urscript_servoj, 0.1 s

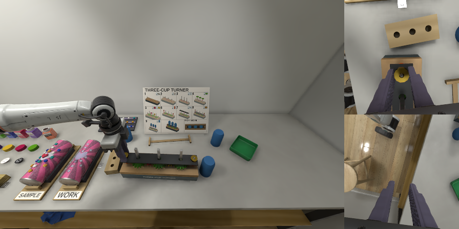R joints 132 84 -94 129 -61 116 -55, 270 -350 329, 0 0 -100, 96 28 0, 30. L joints 92 60 -101 115 -93 81 159, 409 272 111, 0 0 -100, 97 24 0, 28. Torso joints 391. Base. Head 10 38. Camera 155 14 573, 78 13 -61, 17 -99 0
servoj([2.2981, 1.4641, -1.6384, 2.2469, -1.0643, 2.0197, -0.9571]) # right
rq_move(195) # right
servoj([1.6040, 1.0545, -1.7629, 2.0004, -1.6263, 1.4162, 2.7665]) # left
rq_move(199) # left
set_torso([0.391])
set_base([0.000, 0.000, 0.0000])
set_head([0.1667, 0.6618])

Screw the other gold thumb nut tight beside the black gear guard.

servoj([2.2972, 1.4645, -1.6393, 2.2478, -1.0655, 2.0184, -0.9573]) # right
servoj([1.6204, 1.0531, -1.7843, 2.0001, -1.6216, 1.4056, 2.4559]) # left
rq_move(255) # left
set_base([0.000, 0.000, 0.0002])
set_head([0.1641, 0.6624])
